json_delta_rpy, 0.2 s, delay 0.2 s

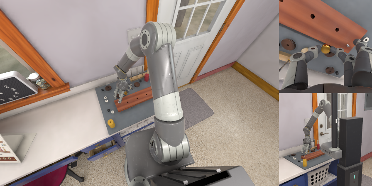R 568 117 873, 0 0 -100, -56 83 0, 25, tips 0 -25 176, 30 96 176, 0 24 178, -30 95 176. Base. Head -15 56. Camera 9 139 1661, 55 -14 -82, -25 -97 0

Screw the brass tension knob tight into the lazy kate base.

{"arm": {"position": {"x": -15.2, "y": 27.6, "z": 1.5}, "rotation": {"roll": 0.0, "pitch": 0.2, "yaw": 6.6}, "grip": 0.07}}
